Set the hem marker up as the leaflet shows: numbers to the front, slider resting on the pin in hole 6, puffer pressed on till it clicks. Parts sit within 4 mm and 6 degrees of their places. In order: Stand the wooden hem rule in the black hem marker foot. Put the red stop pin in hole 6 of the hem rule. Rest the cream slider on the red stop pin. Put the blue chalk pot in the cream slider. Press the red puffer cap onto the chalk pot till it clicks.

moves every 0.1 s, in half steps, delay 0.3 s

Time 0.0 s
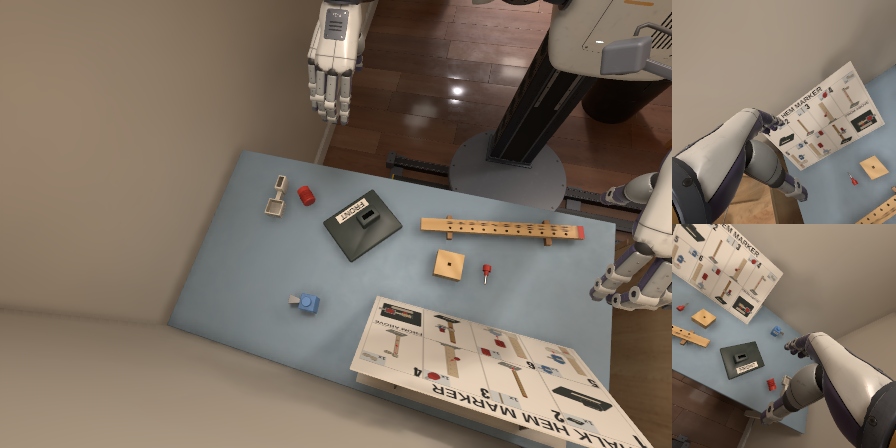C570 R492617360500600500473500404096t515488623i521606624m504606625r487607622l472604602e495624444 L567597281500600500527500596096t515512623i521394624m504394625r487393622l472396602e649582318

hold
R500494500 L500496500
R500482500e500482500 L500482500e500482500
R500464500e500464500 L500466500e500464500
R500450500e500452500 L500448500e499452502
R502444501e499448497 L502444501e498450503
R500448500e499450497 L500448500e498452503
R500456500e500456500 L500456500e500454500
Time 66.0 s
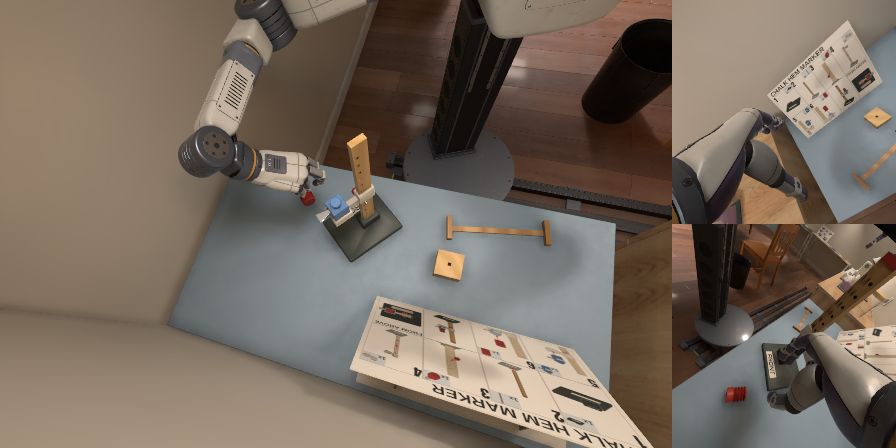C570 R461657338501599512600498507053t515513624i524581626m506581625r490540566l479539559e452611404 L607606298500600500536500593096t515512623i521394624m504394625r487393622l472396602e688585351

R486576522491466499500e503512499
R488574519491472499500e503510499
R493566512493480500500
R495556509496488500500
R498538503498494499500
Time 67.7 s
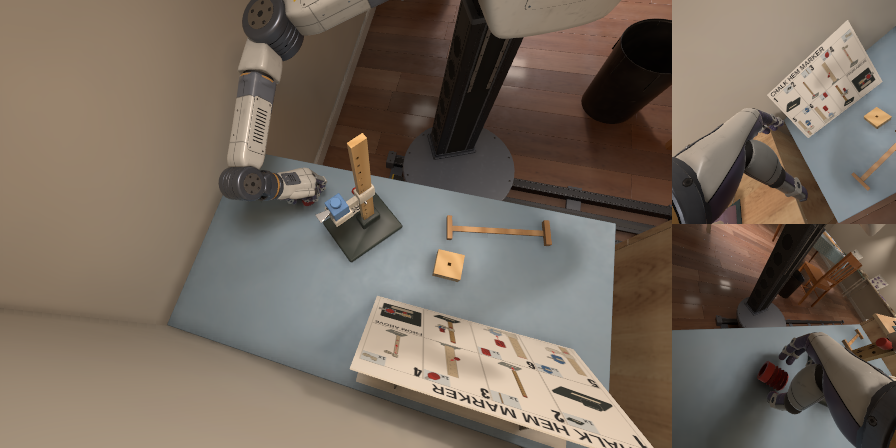C570 R456692346500600500588500548053t515513624i524581626m506581625r490540566l479539559e454617404 L607606298500600500536500593096t515512623i521394624m504394625r487393622l472396602e688585351

R500504500t500504500i500494500m500495500
Rt500504500i500494500m500495500
Rt500504500i500494500m500495500
Rt500504500i500494500m500495500
Rt500501500i500496500m500495500
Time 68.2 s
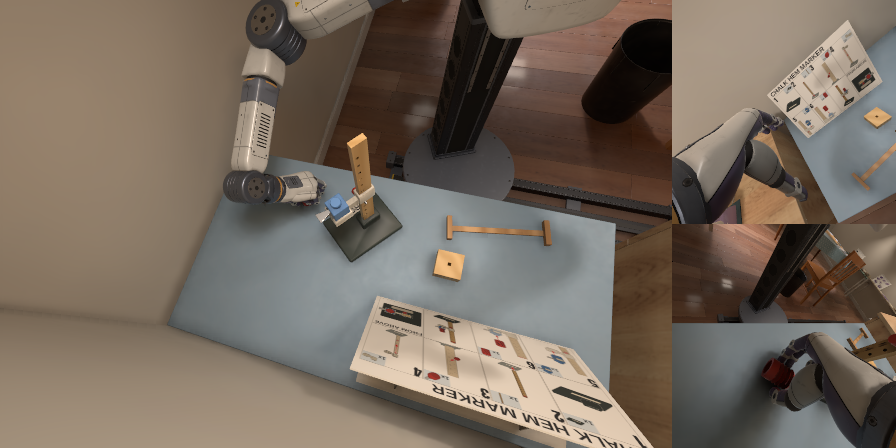C570 R456695346499600500587501549037t515520624i524571626m506572625r490540566l479539559e455620403 L607606298500600500536500593096t515512623i521394624m504394625r487393622l472396602e688585351

Rt500502500i500497499m500499500
Rt501514497i499493498m500495498r500500499l500500499
Rt502527492i498487496m499490496r500500497l501500497
Rt504535488i498484495m499486494
Ri498483494r500500497
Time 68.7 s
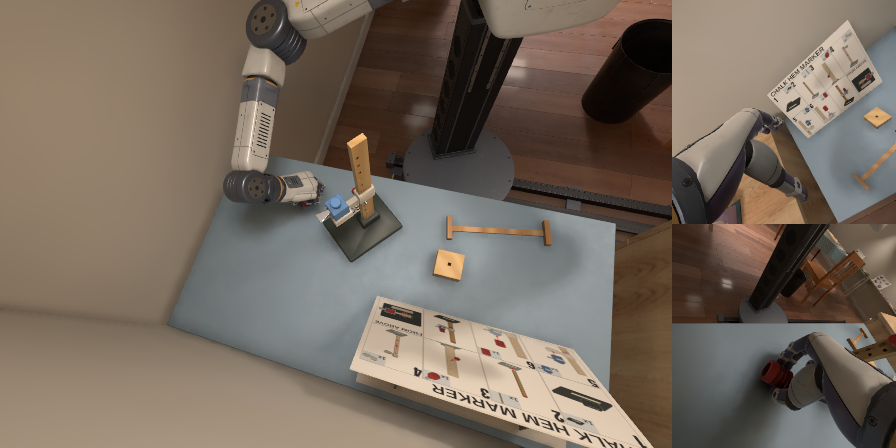C570 R456695346499600500587500549032t515520625i524567626m506568625r490540566l479539559e455620403 L607606298500600500536500593096t515512623i521394624m504394625r487393622l472396602e688585351

R501490498i498482494m500485494r500500497l501501497
R501472498497500498500
R504452498491502495500r500500497
R509438494484502488500r500500497l500500498
R515426491476502483500
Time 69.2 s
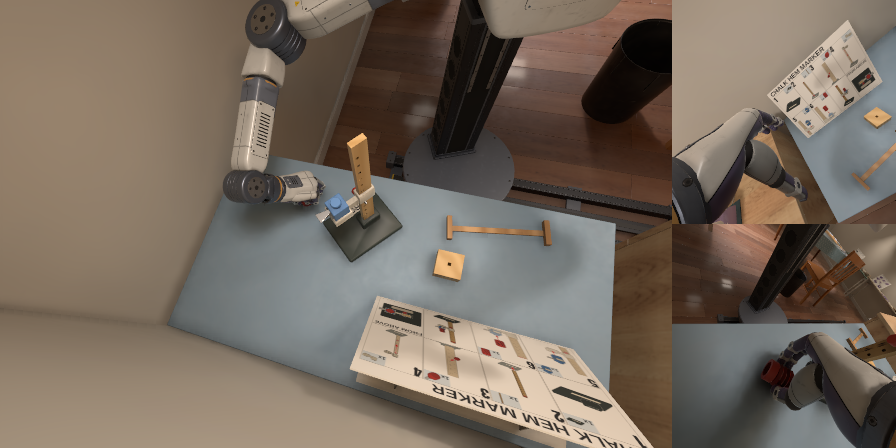C570 R456694346500600500587500549028t515523624i524567626m506567625r490540562l479539555e455619403 L607606298500600500536500593096t515512623i521394624m504394625r487393622l472396602e688585351

R520418487465502476500
R522412483457502471500r500501498l500501498
R524406480452502468500e520544552
R527404479448502466500e523546543
R530408478448504466500r499501499l500501499e525548532
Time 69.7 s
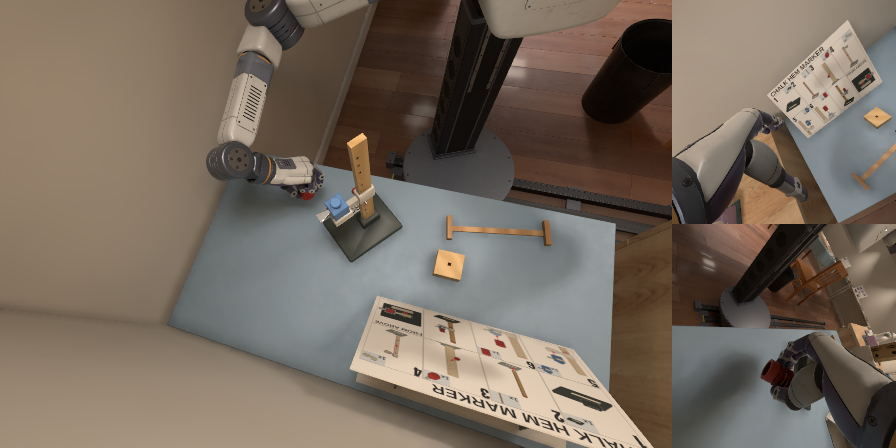C570 R460677342513597480588498547028t515523624i524566626m507567625r490540558l479540553e454618412 L607606298500600500536500593096t515512623i521394624m504394625r487393622l472396602e689585351

R532408475447504465500e529552522
R533412473447502465500e529552513
R535418470444500465500r500502499e529552502
R535428465446498466500
R536442461447496467500
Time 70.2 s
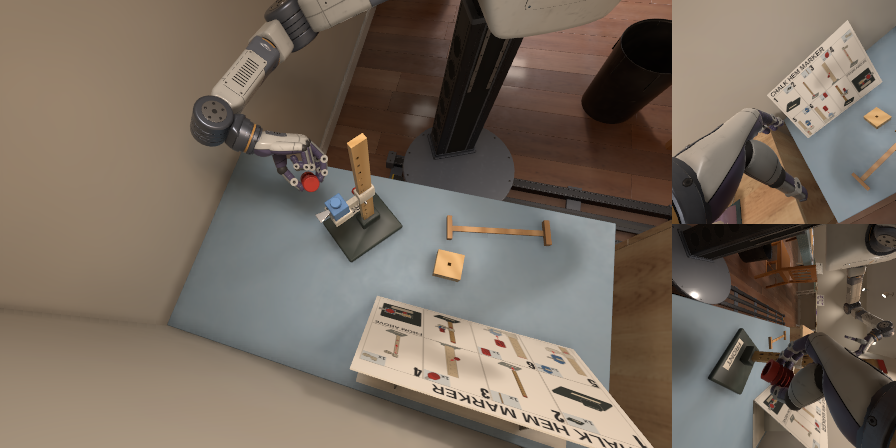C570 R468652336536572441588494547028t515523624i524566626m507567625r490541556l478541551e460629422 L607606298500600500536500593096t515512623i521394624m504394625r487393622l472396602e688585351

R534454457449496468500
R532468459453494473500
R527482465462494479500e524536468
R521496473472496485500
R515510479479498489500
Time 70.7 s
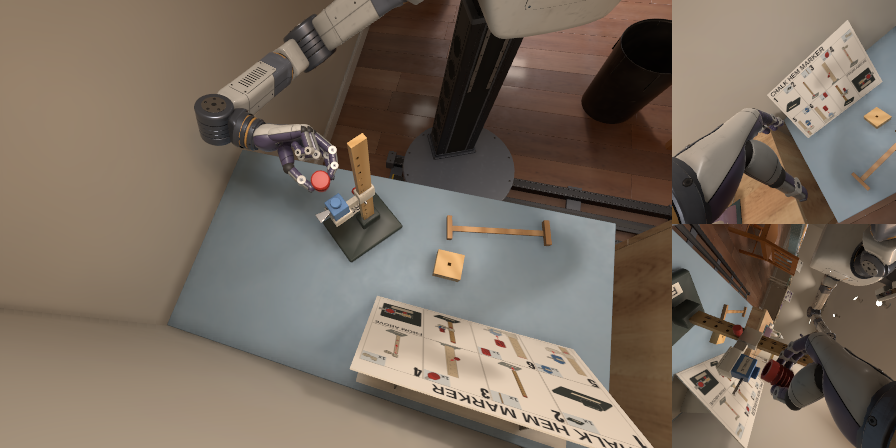C570 R477635326552527419585492552028t515523624i524566626m507567625r490543556l478541551e467642418 L607606298500600500536500593096t515512623i521394624m504394625r487393622l472396602e688585351

R511518486484498492500
R507526493491498495500
R504522498
R503514499498500499500t505533488
hold
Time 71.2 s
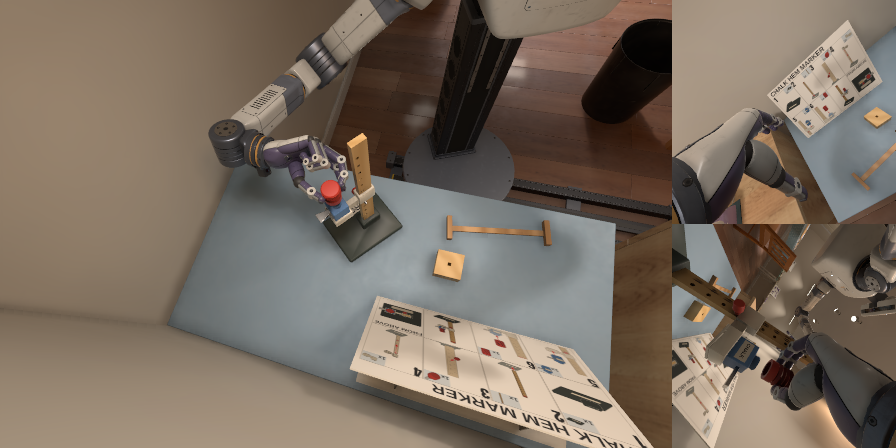C570 R482635320556503418583494556028t515523624i524566626m507567625r490543556l478541551e473650412 L607606298500600500536500593096t515512623i521394624m504394625r487393622l472396602e688585351

hold
hold
hold
hold
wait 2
R498500499
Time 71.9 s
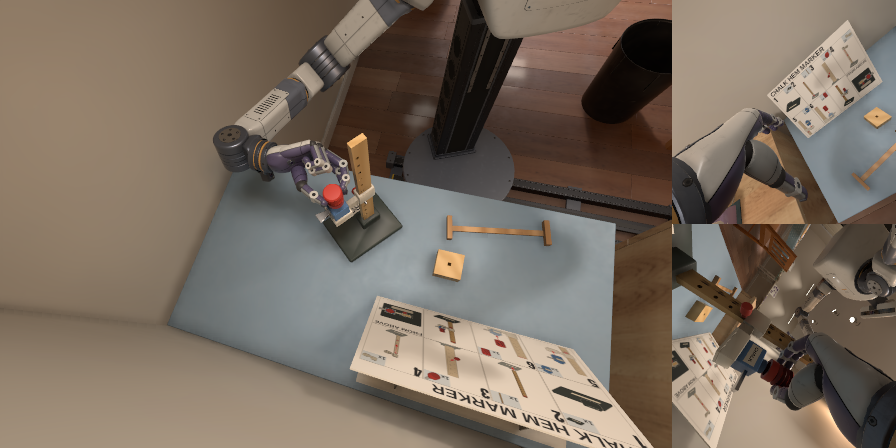C570 R482637320557502418582494556028t515523624i524567626m507567625r490543556l478541551e474651412 L607606298500600500536500593096t515512623i521394624m504394625r487393622l472396602e688585351

R497504498
R498508499
R500512500
R502514501
R500512500
R500512500
R500512500
R499514502
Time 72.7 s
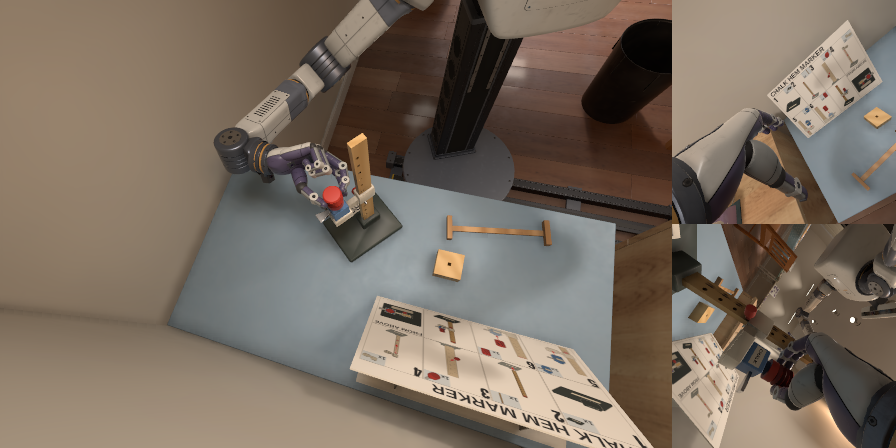C570 R482640320557502418582494556028t515523624i524567626m507567625r490543556l478541551e475652412 L607606298500600500536500593096t515512623i521394624m504394625r487393622l472396602e688585351

R499514502e498496503
R502516501
R502518501
R500518500t509533488m499484493
hold
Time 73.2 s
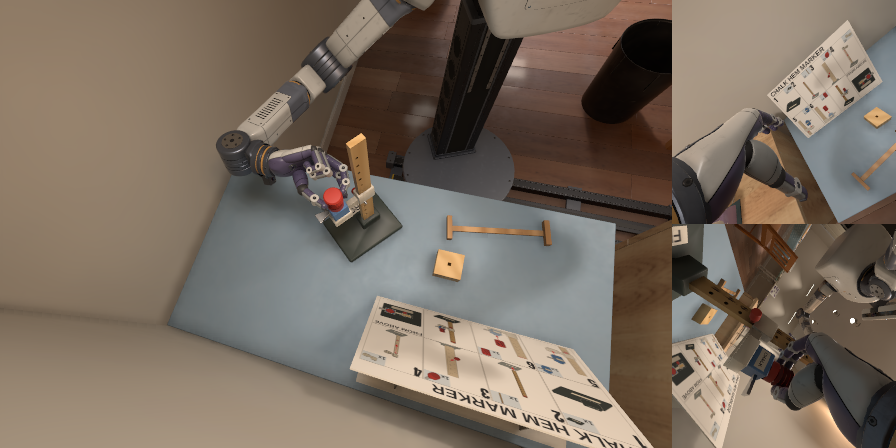C570 R482642320557501418582495556028t514523624i524566625m507567625r490543556l478541551e475652412 L607606298500600500536500593096t515512623i521394624m504394625r487393622l472396602e688585351

hold
R498502499t505533488m499485494
hold
hold
R500504500500500500500
